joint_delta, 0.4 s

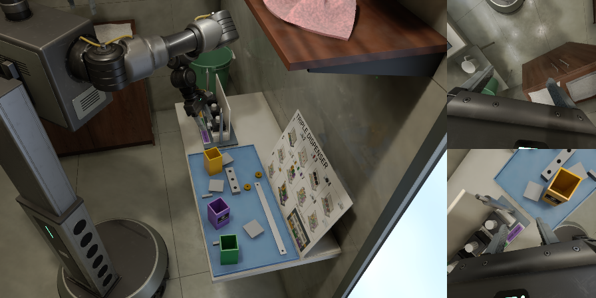R joints 89 25 -133 113 -75 -20 84, 424 -334 987, 5 -41 -91, -99 -12 -1, 59. L joints 125 37 -126 98 -73 25 147, 540 332 1260, 0 0 -100, 0 100 0, 110. Torso joints 936. Camera -493 -888 1941, 62 32 -72, 47 -88 1

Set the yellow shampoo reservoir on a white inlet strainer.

R507713519563569525604507 L501501500501500500499500
